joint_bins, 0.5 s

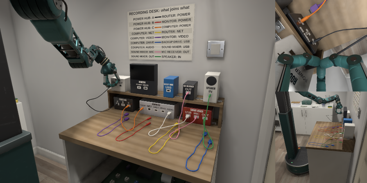R joints -28 52 49 -43 -91 -96, 635 200 167, 13 0 -99, -51 86 -7, 2, tips 0 -10 137, 6 3 133, -10 6 137. Torso joints 720. Base. Camera -258 -480 430, 85 46 -26, 47 -88 -2

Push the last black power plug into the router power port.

130 134 114 128 135 132 0 128 128 128 128 128 128 128 128 128 128 128 128 128
